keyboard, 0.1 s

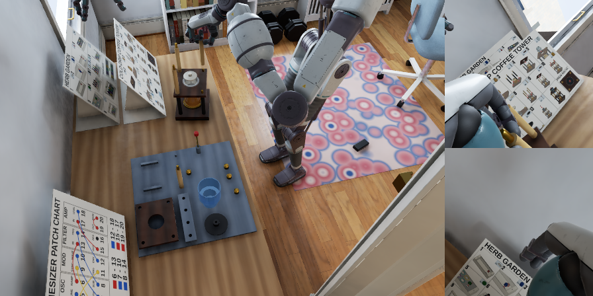R -441 699 1150, 0 100 0, -91 0 -41, 119, tips 21 -14 152, 30 130 154, 6 130 155. L -93 865 1176, -6 100 0, 99 6 -14, 4, tips 24 -40 132, 27 -72 135, 9 -56 78. Base. Camera 1162, 0 80 60, 100 1 0

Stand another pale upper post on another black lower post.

L> a1 f5 x4
